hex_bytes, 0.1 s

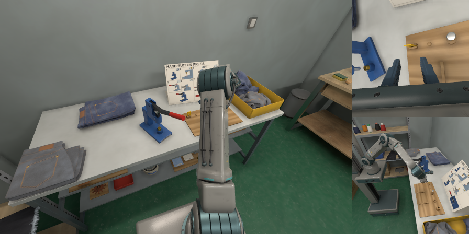R 170 574 741, -51 81 29, 85 43 31, 37. Base. Head -18 43. Camera 746, 0 69 73, 100 0 0

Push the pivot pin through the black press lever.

83D8BE83874485478CA9B800800800800800
